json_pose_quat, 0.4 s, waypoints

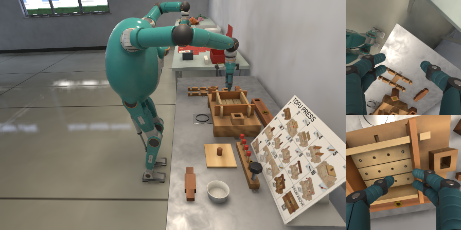R 545 -272 923, 4 3 -100, 15 99 3, 31, tips 0 -25 145, 12 23 147, -12 24 147. L 309 333 1068, 0 0 -100, 86 51 0, 60, tips 0 39 146, 12 -38 147, -12 -38 147. Base. Camera 290 -1419 1418, -6 86 -51, 100 4 -5
{"right": {"position": [0.545, -0.272, 0.923], "rotation": [0.017, 0.076, 0.997, 0.015], "gripper": 0.031, "thumb": [0.000, -0.025, 0.145], "index": [0.012, 0.023, 0.147], "middle": [-0.012, 0.024, 0.147]}, "left": {"position": [0.309, 0.333, 1.068], "rotation": [0.000, 0.494, 0.869, -0.001], "gripper": 0.060, "thumb": [0.000, 0.039, 0.146], "index": [0.012, -0.038, 0.147], "middle": [-0.012, -0.038, 0.147]}, "base": [0.000, 0.000, 0.000]}

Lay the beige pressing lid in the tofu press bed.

{"right": {"position": [0.514, -0.390, 0.933], "rotation": [0.023, 0.288, 0.957, -0.034], "gripper": 0.041, "thumb": [0.000, -0.030, 0.145], "index": [0.012, 0.029, 0.147], "middle": [-0.012, 0.029, 0.147]}, "left": {"position": [0.310, 0.332, 1.067], "gripper": 0.061}}
